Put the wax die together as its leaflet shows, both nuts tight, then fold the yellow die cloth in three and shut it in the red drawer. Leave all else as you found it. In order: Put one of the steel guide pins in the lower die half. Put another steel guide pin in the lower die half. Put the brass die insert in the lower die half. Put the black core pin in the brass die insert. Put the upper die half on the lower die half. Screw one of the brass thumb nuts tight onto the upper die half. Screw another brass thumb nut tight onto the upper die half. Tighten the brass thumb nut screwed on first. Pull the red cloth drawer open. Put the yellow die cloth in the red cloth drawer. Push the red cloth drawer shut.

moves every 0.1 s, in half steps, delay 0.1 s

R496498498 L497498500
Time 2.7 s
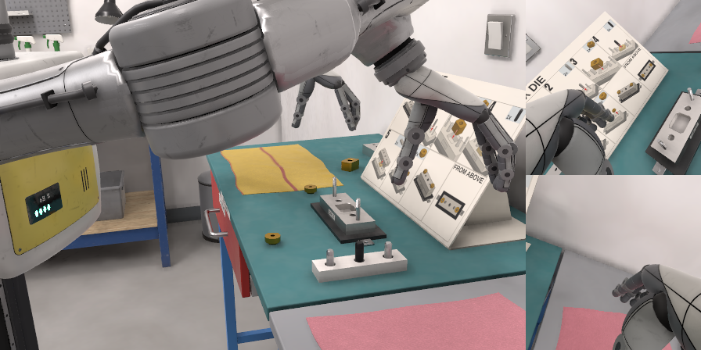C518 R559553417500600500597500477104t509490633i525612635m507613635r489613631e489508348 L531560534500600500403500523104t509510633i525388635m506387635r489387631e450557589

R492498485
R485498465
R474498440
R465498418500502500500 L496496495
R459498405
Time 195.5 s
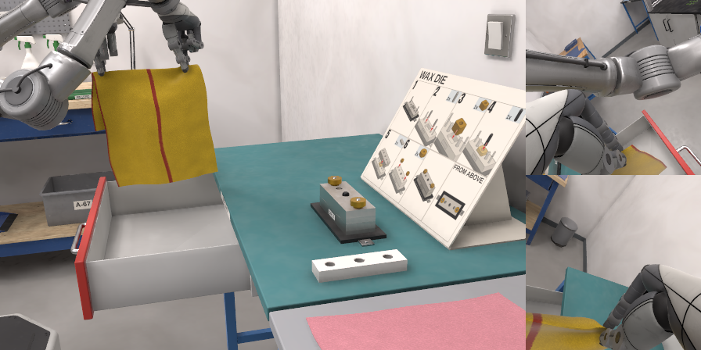C518 R456530567514599503532493594000t516537635i519551634m507549568r489546560e382540519 L409530557500600500481500598000t517459634i518445635m507451568r489453560e354487652

R505564466t504532487 L503566468t503471487
R505580461t504532487 L504582459t503471487e514548461
R505588458500498500500t504532487 L504590456t503471487e511550455
R504588465t504532487 L504590465499498498500t503471487e511552464
R498586486t504532487 L498586486t504471487e512548487
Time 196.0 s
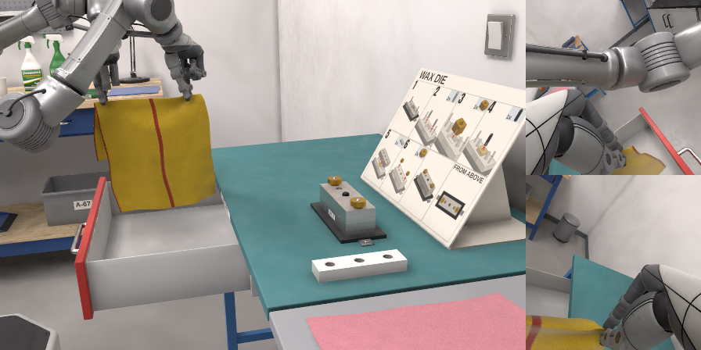C518 R457547558514599503532493595000t516537635i519551634m507549568r489546560e379550513 L410547549500600501481499598000t517459634i518445636m507451568r489453560e356495645

R493578514t504532487 L494580511t504471487e513538512
R489568539t504532487 L489570536t504471487
R487560552t504532487 L485560553t504471487
R486556557t504532487 L485556559t504471487
R485554556t504532487 L485556559t504471487
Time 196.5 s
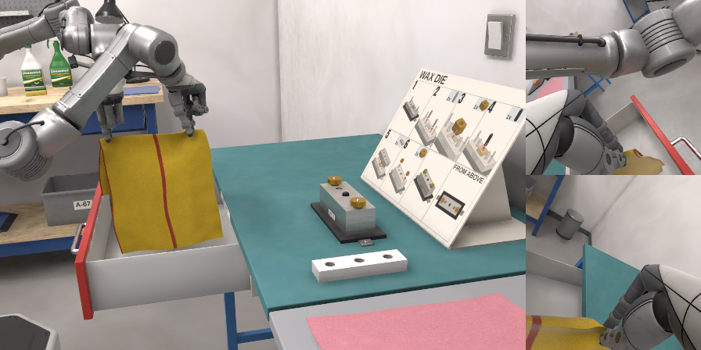C518 R456569564514599503531493595000t516537635i519551634m507549568r489546560e374566514 L409569554500600500480500598000t517459634i518445636m507451568r489453560e360503654

R485556556t504532487 L485556556t504471487i506530485e507518547
R485556556t504532487 L485556556t504471487e504514544
R485556559t504532487 L484556557t504471487
R485556559t504532487 L484556557t504470487i506530484
R484556557t504532487 L485556559t504470487
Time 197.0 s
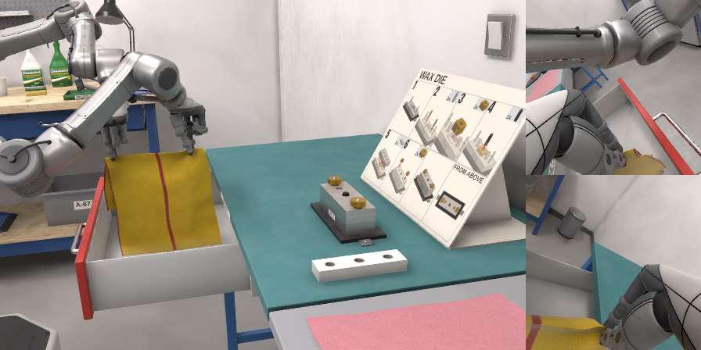C518 R453584578513599503531493595000t516537635i519551634m507549568r489546560e371577520 L406584568501600500480500598000t517459634i518445635m507451568r489453560e361505667

R485556556t504532487 L486556557t504470487e502524541
R486554557t504532487 L485556556t504470487e501522537
R485556556t504532487 L485556556t504470487e501526537
R485556556t504532487 L485556559t504470487e501528537
R487556549t504532487 L486558550t504470487e501528528
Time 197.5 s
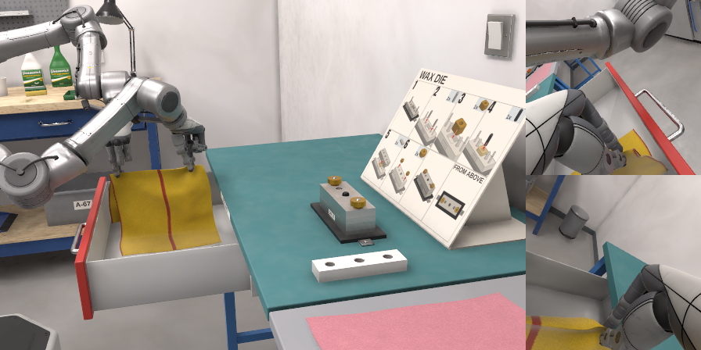C518 R450598591513599503531493595000t516537635i519551634m507549568r489546560e369584526 L403598582500600500480500598000t517459634i518445636m507451568r489453560e361508676

R493558525t504532487 L491558524t504470487
R499554493t504532487 L498554491t504470487
R507544457t504532487 L505546458t504470487
R511536434t504532487 L510536435t504470487
R513532427t504532487 L512532426t504470487e510548430
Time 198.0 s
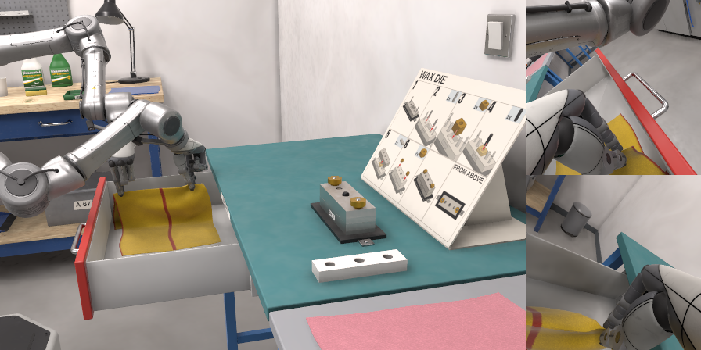C518 R450614592514599503531493595000t516537635i519551634m507549568r489546560e364590526 L403614583500600500480500598000t517459634i518445636m507451568r489453560e363519672

R514530429t504532487 L513530427t504470487e506550431
R513530430t504532487 L513530430t504470487e503554431
R513526436t504532487e497498487 L511528434t504470487e498554435
R509522447t504532487e497496487 L508520445t504470487e498546446
R504516465t504532487 L505514463t504470487e495536464
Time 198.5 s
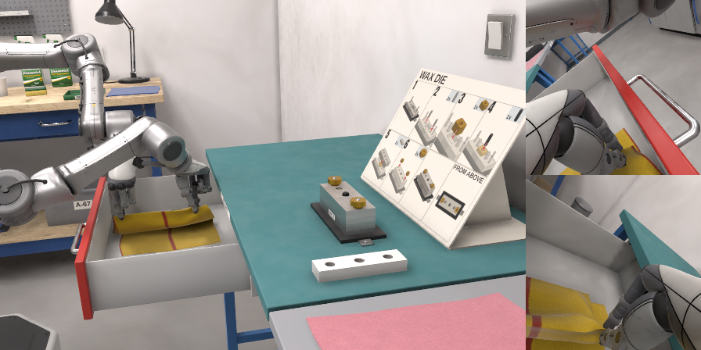C518 R454622574514599504531492595000t516537635i519551634m507549568r489546560e361590519 L407622564499600500480500598000t517459634i518445636m507451568r489453560e363531655

R502506485t504532487 L501504483t504470487e497520481
R500498497t504532487 Lt504470487e499510493
Rt504532487 Lt504470487
Rt504532487 Lt504470487
Rt504532487 Lt504470487
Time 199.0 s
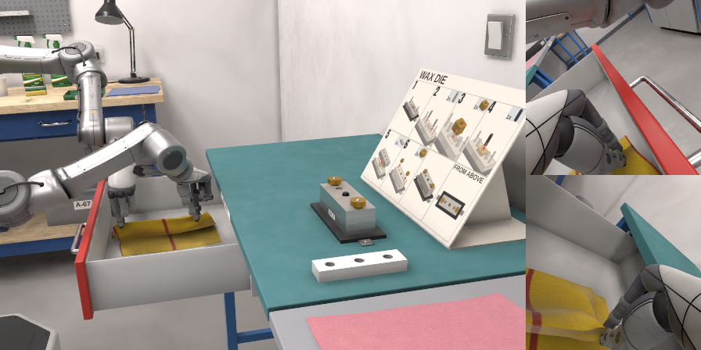C518 R455624570514599503531493595000t516537635i519551634m507549568r489546560e361590518 L408624561500600500480500598000t517459635i518445636m507451568r489453560e363533652

Rt504532487 Lt504470487
R497496500t504532487 Lt504470487
Rt504532487 L496498501t504470487
R497498500t504532487 Lt504470487
Rt504532487 Lt504470487
Rt504532487 Lt504470487
Rt504532487 Lt504470487
Rt504532487 Lt504470487
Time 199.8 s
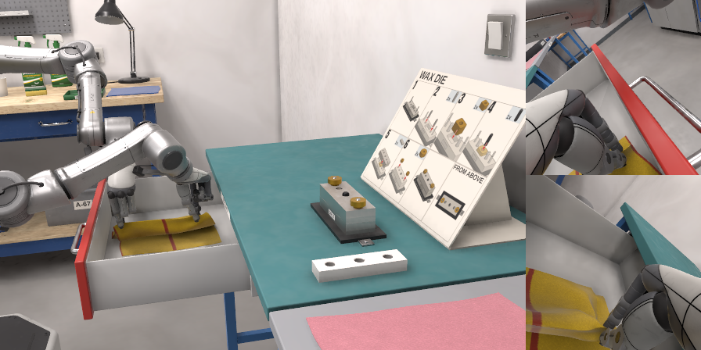C518 R454624570514599503531493595000t516537635i519551634m507549568r489546560e361590517 L407624560500600500480500598000t517459635i518445636m507451568r489453560e363533652

Rt504532487 Lt504470487
Rt504532487 Lt504470487
Rt504532487 Lt504470487
Rt504532487 Lt504470487
Rt504532487 Lt504470487
Rt504532487 Lt504470487
Rt504532487 Lt504470487
Rt504532487 L497498500t504470487
R501502492t504532487 L498502491t504470487
R503508479t504532487 L500510479t504470487
R505516466t504532487 L503516468t504470487
R507522459t504532487 L507522459t504470487
R505524461t504532487 L505524461t504470487e484562458
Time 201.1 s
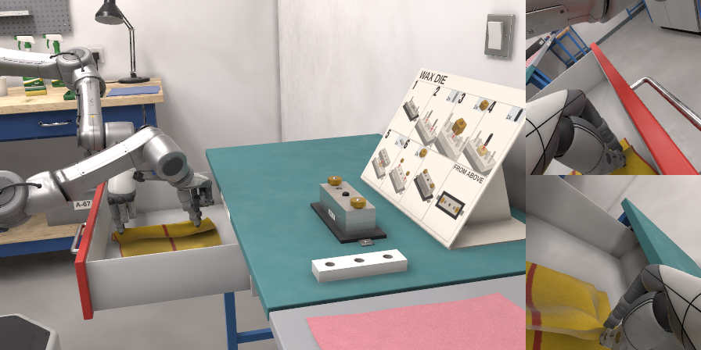C518 R456627565514599503531493595000t516537635i519551634m507549568r489546560e361590516 L409627555500600500480500598000t517459635i518445636m507451568r489453560e362537648

R503524468t504532487 L503524468t504470487e482564465
R504522478t504532487 L501522477t504470487e484556469
R503520482t504532487 L500520484t504470487e485546471
R499512490t504532487 L499514490t504470487
Rt504532487 Lt504470487
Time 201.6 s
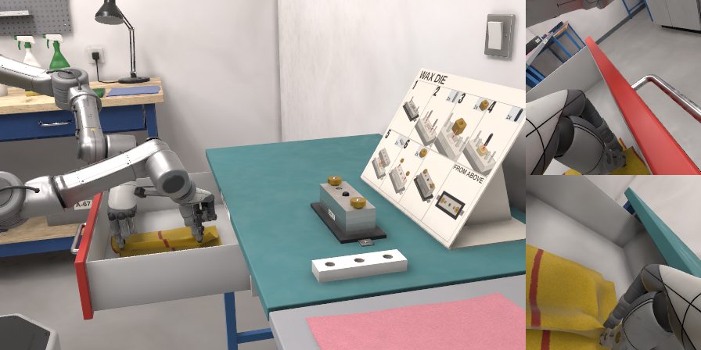C518 R457633557514599503531492595000t516537635i519551634m507549568r489546560e360590514 L410633548500600500480500598000t517459635i518445636m507451568r489453560e358551639

Rt504532487 Lt504470487
R498496501t504532487 Lt504470487
Rt504532487 Lt504470487
Rt504532487 Lt504470487
Rt504532487 Lt504470487
Rt504532487 Lt504470487
Rt504532487 Lt504470486
Rt504532487 Lt504470487
Rt504532487 Lt504470487
Rt504532487 Lt504470487
Rt504532487 Lt504470486
Rt504532487 Lt504470486
Rt504532487 Lt504470487
Rt504532487 Lt504470487
Rt504532487 Lt504470487
Rt504532487 Lt504470487
Rt504532487 Lt504470487
Rt504532487 Lt504470487
Rt504532487 Lt504470487
Rt504532487 Lt504470487
Rt504532487 Lt504470486
Rt504532487 Lt504470486
Rt504532487 Lt504470487
Rt504532487 Lt504470487
Rt504532487 Lt504470487
Rt504532487 Lt504470487
Rt504532487 Lt504470487
Rt504532487 Lt504470487
Rt504532487 Lt504470486
Rt504532487 Lt504470486
Rt504532487 Lt504470487
Rt504532487 Lt504470487
Rt504532487 Lt504470487
Rt504532487 Lt504470487
Rt504532487 Lt504470487
Rt504532487 Lt504470487
Rt504532487 Lt504470486
Rt504532487 Lt504470486
Rt504532487 Lt504470487
Rt504532487 Lt504470487
Rt504532487 Lt504470487
Rt504532487 Lt504470487
Rt504532487 Lt504470487
Rt504532487 Lt504470487
Rt504532487 Lt504470486
Rt504532487 Lt504470486
Rt504532487 Lt504470487
Rt504532487 Lt504470487
Rt504532487 Lt504470487
Rt504532487 Lt504470487
Rt504532487 Lt504470487
Rt504532487 Lt504470486
Rt504532487 Lt504470486
Rt504532487 Lt504470487
Rt504532487 Lt504470487
Rt504532487 Lt504470487
Rt504532487 Lt504470487
Rt504532487 Lt504470487
Rt504532487 Lt504470486
Rt504532487 Lt504470486
Rt504532487 Lt504470487
Rt504532487 Lt504470487
Rt504532487 Lt504470487
Rt504532487 Lt504470487
Rt504532487 Lt504470487
Rt504532487 Lt504470486
Rt504532487 Lt504470486
Rt504532487 Lt504470487
Rt504532487 Lt504470487
Rt504532487 Lt504470487
Rt504532487 Lt504470487
Rt504532487 Lt504470487
Rt504532487 Lt504470486
Rt504532487 Lt504470486
Rt504532487 Lt504470487
Rt504532487 Lt504470487
Rt504532487 Lt504470487
Rt504532487 Lt504470487
Rt504532487 Lt504470487
Rt504532487 Lt504470486
Rt504532487 Lt504470486
Rt504532487 Lt504470487
Rt504532487 Lt504470487
Rt504532487 Lt504470487
Rt504532487 Lt504470487
Rt504532487 Lt504470487
Rt504532487 Lt504470487
Rt504532487 Lt504470486
Rt504532487 Lt504470486
Rt504532487 Lt504470487
Rt504532487 Lt504470487
Rt504532487 Lt504470487
Rt504532487 Lt504470487
Rt504532487 Lt504470487
Rt504532487 Lt504470487
Rt504532487 Lt504470486
Rt504532487 Lt504470486
Rt504532487 Lt504470487
Rt504532487 Lt504470487
Rt504532487 Lt504470487
Rt504532487 Lt504470487e494518500
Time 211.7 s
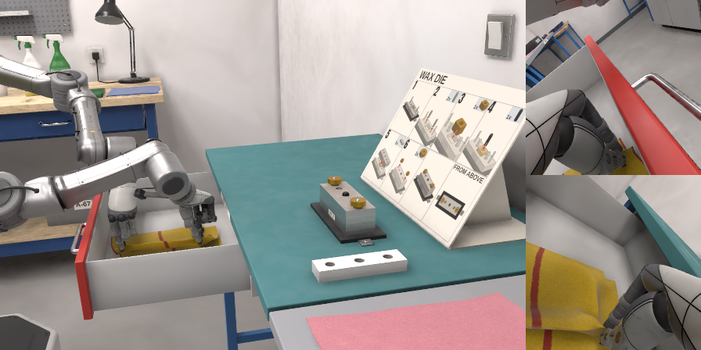C518 R457633557514599503531493595000t516537635i519552634m507549568r489546560e360590514 L410634547500600500480500598000t517459635i518445636m507451568r489453560e358551638

Rt504532487 Lt504470487e493530504
R499496498499500498500t504532487 L498496501t504470487e492532499
R506492492500500494500t504532487 L503492495500500497500t504470487e491518487
R511488485502500490500t504532487 L508488485501500492500t504470487e493502474
R513490478504500486500t504532487 L513490478502500487500t504470487e490500464
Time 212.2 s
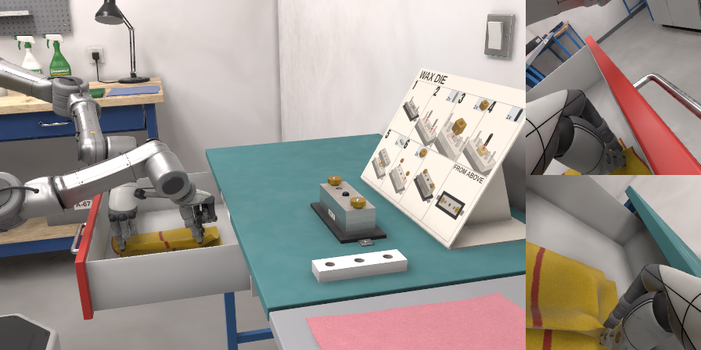C518 R458633556516599503531492595000t516537635i519552634m507549568r489546560e360590513 L411633546501600500480500598000t517459635i518445636m507451568r489453560e357555638

R514496477502500485500t504532487 L514496477502500487500t504470486e483512459
R513504478502500485500t504532487 L511502479502500487500t504470487e481522461
R510508484502500485500t504532487 L508506485502500487500t504470487e484522466
Rt504532487 L503504492t504470487
Rt504532487 Lt504470487
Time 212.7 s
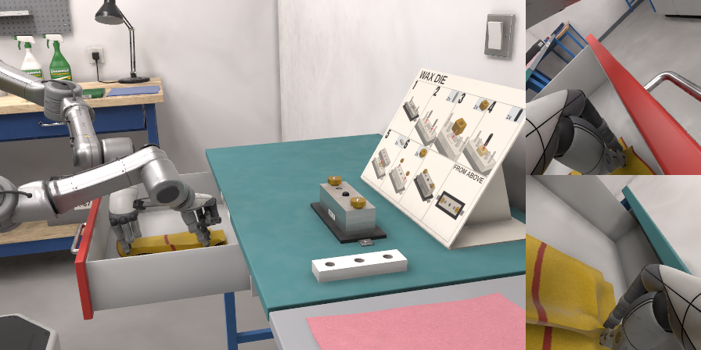C518 R462633551528596505530486595000t516537635i519551634m507549568r489546560e358591511 L415633541511599502480500598000t517459635i518445636m507451568r489453560e354558631

R498496501t504532487 Lt504470487
Rt504532487 Lt504470487
Rt504532487 Lt504470487
Rt504532487 Lt504470487
Rt504532487 Lt504470487
Rt504532487 L494496505t504470487
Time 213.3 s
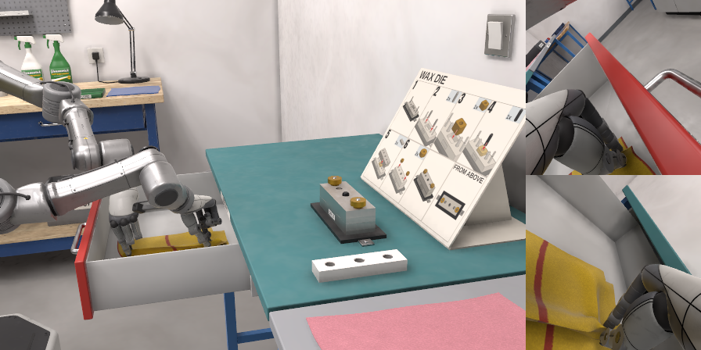C518 R462633550529596506529486594000t516537635i519551634m507549568r489546560e357591511 L416634541512599502480500598000t517459635i518445636m507451568r489453560e353558630

Rt504532487 Lt504470487
Rt504532487 Lt504470487
Rt504532487 Lt504470487
Rt504532487 Lt504470487
Rt504532487 Lt504470487
Rt504532487 Lt504470487
Rt504532487 Lt504470487
Rt504532487 Lt504470487
Rt504532487 Lt504470487
Rt504532487 Lt504470487
Rt504532487 Lt504470487
Rt504532487 Lt504470487
Rt504532487 Lt504470487
Rt504532487 Lt504470487
Rt504532487 Lt504470487
Rt504532487 Lt504470487
Rt504532487 Lt504470487
Rt504532487 Lt504470487
Rt504532487 Lt504470487
Rt504532487 Lt504470487
Rt504532487 Lt504470487
Rt504532487 Lt504470487
Rt504532487 Lt504470487
Rt504532487 Lt504470487
Rt504532487 Lt504470487
Rt504532487 Lt504470486
Rt504532487 Lt504470487
Rt504532487 Lt504470487
Rt504532487 Lt504470487
Rt504532487 Lt504470487
Rt504532487 Lt504470487
Rt504532487 Lt504470487
Rt504532487 Lt504470487
Rt504532487 Lt504470487
Rt504532487 Lt504470487
Rt504532487 Lt504470487
Rt504532487 Lt504470487
Rt504532487 Lt504470487
Rt504532487 Lt504470487
Rt504532487 Lt504470487
Rt504532487 Lt504470487
Rt504532487 Lt504470486
Rt504532487 Lt504470486
Rt504532487 Lt504470487
Rt504532487 Lt504470487
Rt504532487 Lt504470487
Rt504532487 Lt504470487
Rt504532487 Lt504470487
Rt504532487 Lt504470487
Rt504532487 Lt504470487
Rt504532487 Lt504470487
Rt504532487 Lt504470487
Rt504532487 Lt504470487
Rt504532487 Lt504470487
Rt504532487 Lt504470487
Rt504532487 Lt504470487
Rt504532487 Lt504470487
Rt504532487 Lt504470487
Rt504532487 Lt504470487
Rt504532487 Lt504470487
Rt504532487 Lt504470487
Rt504532487 Lt504470487
Rt504532487 Lt504470487
Rt504532487 Lt504470487
Rt504532487 Lt504470487
Rt504532487 Lt504470487
Rt504532487 Lt504470487
Rt504532487 Lt504470487
Rt504532487 Lt504470487
Rt504532487 Lt504470487
Rt504532487 Lt504470487
Rt504532487 Lt504470487
Rt504532487 Lt504470487
Rt504532487 Lt504470487
Rt504532487 Lt504470487
Rt504532487 Lt504470487
Rt504532487 Lt504470487
R497494503t504532487 L494494502t504470487
R492482512501500502500t504532487 L489482512t504470487e513480518
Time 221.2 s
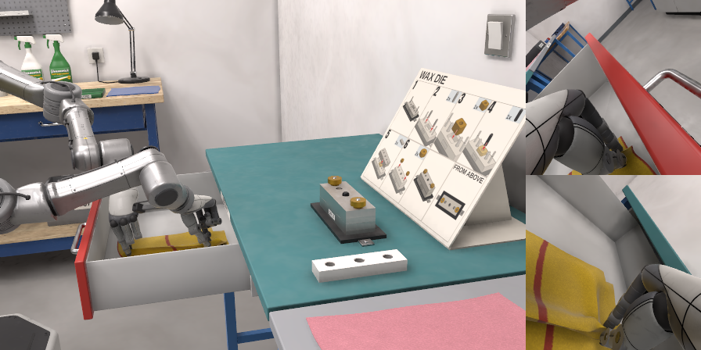C518 R462633550529596506529486594000t516537635i519551634m507549568r489546560e357591511 L415633541512599502480500598000t517459635i518445635m507451568r489453560e354558631

R486466523500500503500t504532487 L484466522500500503500t504470487e522462537
R481452533498500504500t504532487 L478452533t504470487e528458553
R479448537498500507500t504532487 L475448538498500504500t504470487e525462561
R479448540498500507500t504532487 L476448542498500504500t504470487e519472566
R480450544498500507500t504532487 L476452545t504470487e514482565
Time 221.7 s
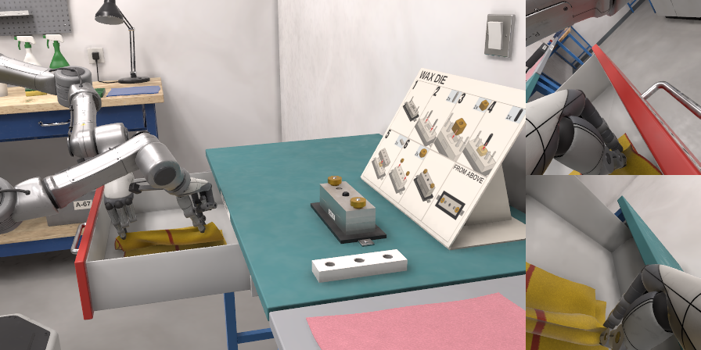C518 R459624557525597505530487595000t516537635i519552634m507549568r489546560e357591511 L412624548511599502480500598000t517459635i518445635m507451568r489453560e360549643

R478456551500500506500t504532487 L475456554500500506500t504470487
R476460561501500504500t504532487 L476460561t504470487
R477466571500500503500t504532487 L477466568t504470487
R480470574498498504500t504532487 L477470574500500503500t504470487
R480472574t504532487 L478474575t504470487
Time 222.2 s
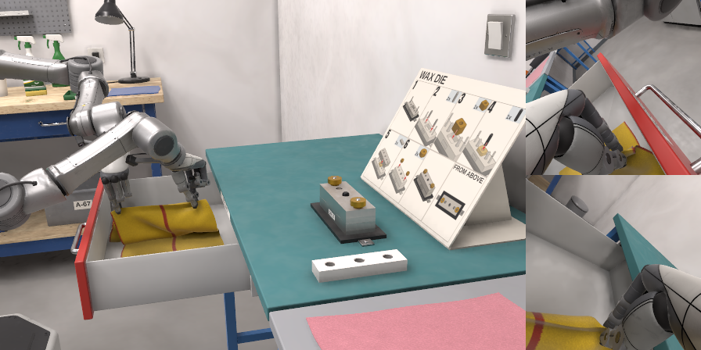C518 R453613574520598504531490595000t516537635i519552634m507549568r489546560e361590516 L406613565508600501480501598000t517459635i518445635m507451568r489453560e363543668

R480474574500500503500t504532487 L480476577501500504500t504470487
R478474575t504532487 L478476575t504470487e491478572
R480474574500500503500t504532487 L478476572500500503500t504470487e490474567
R485476559t504532487 L484478557498500504500t504470487e491478550
R492478534t504532487 L492480534t504470487e496484525
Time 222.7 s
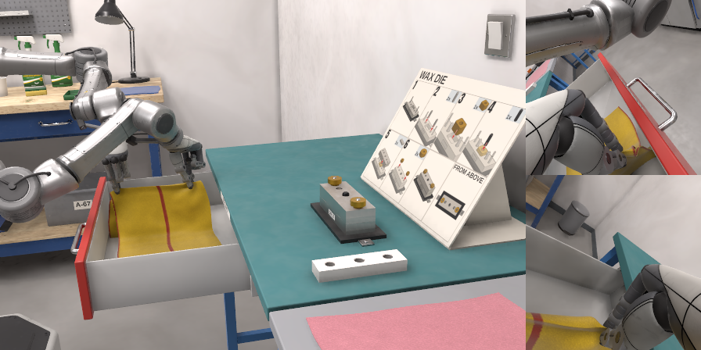C518 R449607593518598503531491595000t516537635i519552634m507549568r489546560e364590525 L401607583506600500479501598000t517459635i518445635m507451568r489453560e360537687

R504488489t504532487 L505486490t504470487e504494486
R514496453t504532487 L513496454t504470487
R518502433502500499500t504532487 L518504433t504470487
R518508433t504532487 L517510432t504470487
R517516434500500497500t504532487 L515516436t504470487
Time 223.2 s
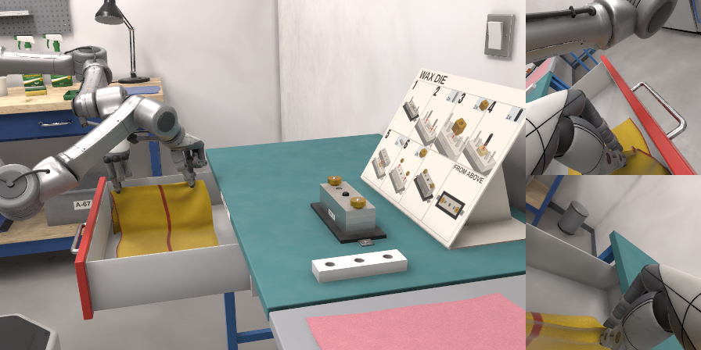C518 R451606584519598504531491595000t516537635i519552634m507549568r489546560e364588521 L404606575505600501480500598000t517459635i518445635m507451568r489453560e362537680

R515524441500500497500t504532487 L515522441t504470487
R513532446500500497500t504532487 L513530446t504470487
R513536451500500497500t504532487 L512536450500500497500t504470487
R508540458500500497500t504532487 L508542458t504470487
R506540465t504532487 L506542465500500497500t504470487e493528447
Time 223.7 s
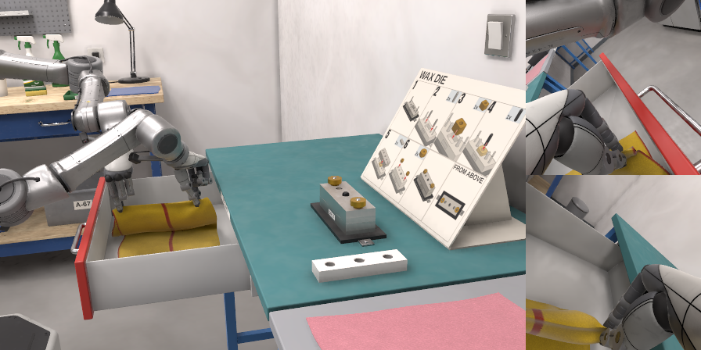C518 R456616568521598505530489595000t516537635i519552634m507549568r489546560e361589514 L409616559505600501480500598000t517459635i518445635m507451568r489453560e362545659

R503538473500500497500t504532487 L505538472499500496500t504470487e494522454
R503530482t504532487 L503530479t504470487e492522467
R501516492t504532487 L499518490t504470487
R499502498t504532487 L497504497t504470487
R498496501499500498500t504532487 Lt504470487
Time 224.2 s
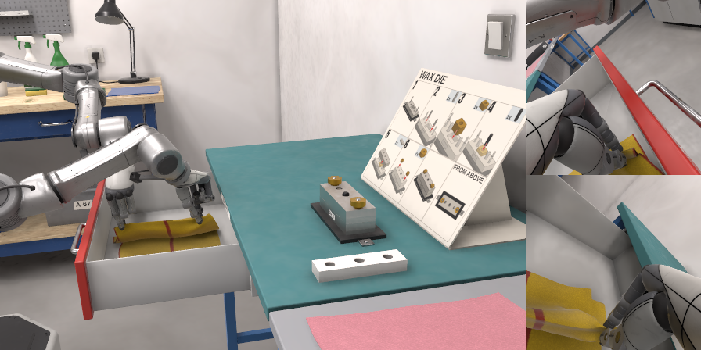C518 R457623563521598505530489595000t516537635i519552634m507549568r489546560e359590513 L410622554506600501480500598000t517459635i518445635m507451568r489453560e361549653

Rt504532487 Lt504470487
Rt504532487 Lt504469487
Rt504532487 Lt504469487
Rt504532487 L498498501t504469486
Rt504532487 Lt504470486
Rt504532487 Lt504470486
Rt504532487 Lt504470486
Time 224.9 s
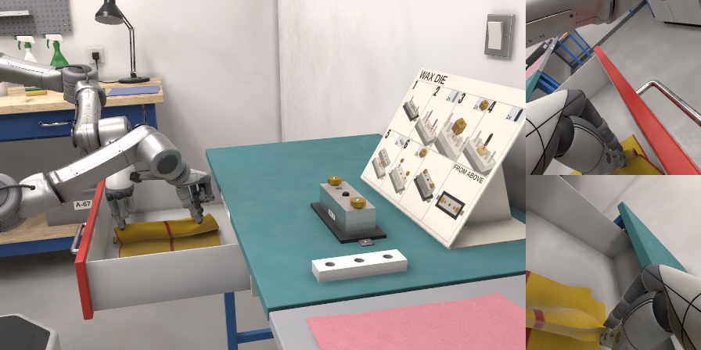C518 R457622563522597504530489595000t516537635i519552634m507549568r489546560e359590513 L410622554507600501480500598000t517459635i518445636m507451568r489453560e361549653

Rt504532487 Lt504470486
Rt504532487 Lt504470487
Rt504532487 Lt504470487
Rt504532487 Lt504470487
Rt504532487 Lt504470487
Rt504532487 Lt504470487
Rt504532487 Lt504470487
Rt504532487 Lt504469487
Rt504532487 Lt504469487
Rt504532487 Lt504469486
Rt504532487 Lt504470486
Rt504532487 Lt504470486
Rt504532487 Lt504470486
Rt504532487 Lt504470486
Rt504532487 Lt504470487
Rt504532487 Lt504470487
Rt504532487 Lt504470487
Rt504532487 Lt504470487
Rt504532487 Lt504470487
Rt504532487 Lt504470487
R497498500t504532487 Lt504469487
R499504490t504532487 L501504492t504469487
R504512478t504532487 L503514476t504469486
R506520465t504532487 L504520465t504470486
R507522459t504532487 L507522459502500499500t504470486
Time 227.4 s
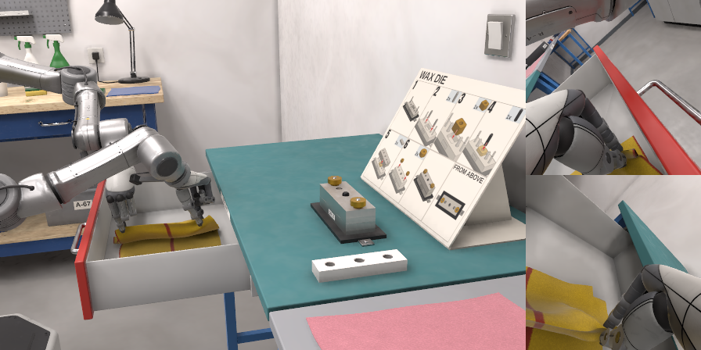C518 R458624560522597504530489595000t516537635i519552634m507549568r489546560e359590512 L411625551506600501480500598000t517459635i518445636m507451568r489453560e360551646

R507524462t504532487 L507524462t504470486
R505526466t504532487 L505526466t504470486
R503526473t504532487 L502526475t504470487
R503524479t504532487 L501524480t504470487
R501516489t504532487 L499516490t504469487
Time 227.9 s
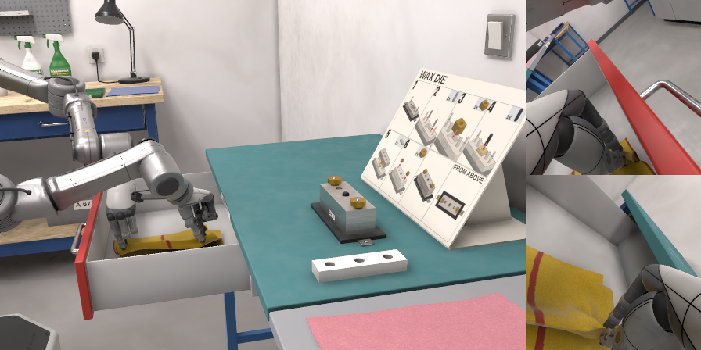C518 R460632551522597505530489595000t516537635i519552634m507549568r489546560e358589510 L413632542506600502480500598000t517459635i518445635m507451568r489453560e354557632

Rt504532487 L497506497t504469487
R498498501t504532487 Lt504469487
Rt504532487 Lt504470486
Rt504532487 Lt504470486
Rt504532487 Lt504470486
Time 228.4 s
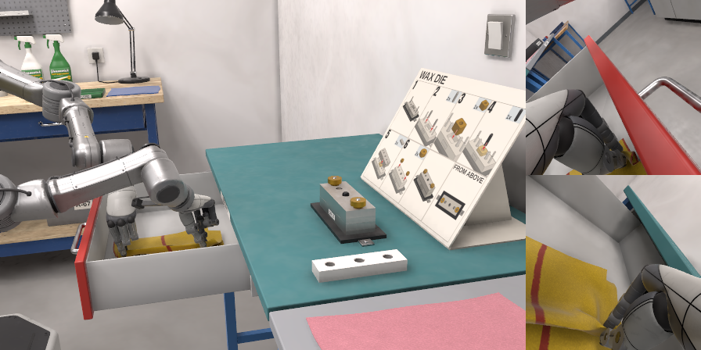C518 R460633550522597504530489595000t516537635i519552634m507549568r489546560e358589511 L413634540507600502480500598000t517459635i518445635m507451568r489453560e354557630

Rt504532487 Lt504470486
Rt504532487 Lt504470487
Rt504532487 Lt504470487
Rt504532487 Lt504469487
Rt504532487 Lt504469487
Rt504532487 Lt504469486
Rt504532487 Lt504470486
Rt504532487 Lt504470486
Rt504532487 Lt504470486
Rt504532487 Lt504470486
Rt504532487 Lt504470487
Rt504532487 Lt504469487
Rt504532487 Lt504469487
Rt504532487 Lt504469487
Rt504532487 Lt504470486
Rt504532487 Lt504470486
Rt504532487 Lt504470486
Rt504532487 Lt504470486
Rt504532487 Lt504470487
Rt504532487 Lt504469487
Rt504532487 Lt504469487
Rt503527489i504477488m500500501r500500501 Lt503474489i505525488m500500501r500501501
Rt501512496i501496497m500499506r500498505 Lt500490495i501507496m500501506r500502505
Rt499496499i498516501m500497509r500499506 Lt499507499i499487500r500502507
Rt499491500i497522501m500499509r500497508 Lt498512500i498480501m500502509r500503508
Rt498487500i497521500m500500503r500499507 Lt497515501i498481500m500502505r500502507
Rt499493501i499510500m500500502r500499505 Lt499509501i499491500m500501504r500501504
